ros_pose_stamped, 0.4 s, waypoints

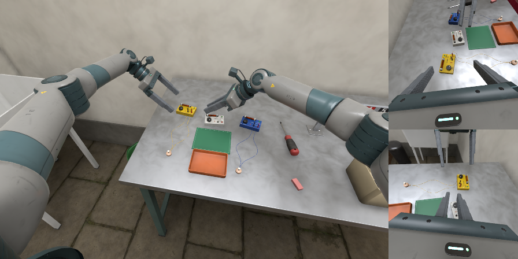R 761 155 107, 12 71 -69, 99 -16 1, 23. L 793 334 88, 13 -68 -72, -98 -19 1, 128. Camera 136 26 611, 68 21 -71, 30 -95 0
right_pose: {position: {x: 0.7610, y: 0.1551, z: 0.1071}, orientation: {x: -0.699, y: -0.598, z: -0.299, w: 0.252}}
right_gripper: {position: 0.0229}
left_pose: {position: {x: 0.7934, y: 0.3336, z: 0.0876}, orientation: {x: 0.717, y: -0.587, z: 0.289, w: 0.241}}
left_gripper: {position: 0.1280}

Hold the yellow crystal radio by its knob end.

right_pose: {position: {x: 0.7745, y: 0.1689, z: 0.0826}, orientation: {x: -0.726, y: -0.545, z: -0.336, w: 0.254}}
left_pose: {position: {x: 0.8003, y: 0.3346, z: 0.0811}, orientation: {x: 0.723, y: -0.576, z: 0.299, w: 0.238}}
